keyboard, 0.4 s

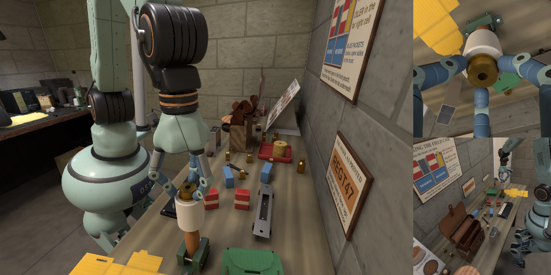R -44 226 290, 0 100 0, 96 0 27, 39, tips 0 -27 147, 24 14 146, -24 13 147. Base. Camera 430, -1 40 92, 100 3 0

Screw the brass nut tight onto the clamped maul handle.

> q48 x5 thumb 0 5 0 index -3 -2 0 middle 4 -2 0
